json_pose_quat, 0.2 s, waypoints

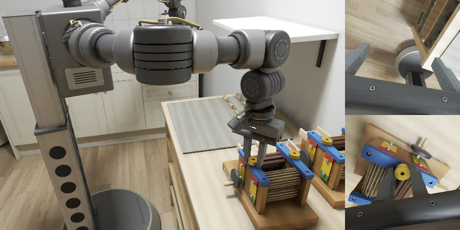R 423 -597 154, -1 -1 -100, -52 85 0, 24. L 551 310 220, 0 0 -100, 0 -100 0, 110. Base. Camera 68 -1049 575, 27 85 -46, 95 -32 -5
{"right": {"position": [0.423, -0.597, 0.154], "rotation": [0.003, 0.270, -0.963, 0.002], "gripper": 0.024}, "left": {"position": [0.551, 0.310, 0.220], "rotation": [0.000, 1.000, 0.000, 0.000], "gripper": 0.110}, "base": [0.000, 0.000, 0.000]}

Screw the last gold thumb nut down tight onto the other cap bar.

{"right": {"position": [0.424, -0.597, 0.154], "rotation": [0.004, 0.239, -0.971, 0.002], "gripper": 0.000}, "left": {"position": [0.552, 0.310, 0.220]}}
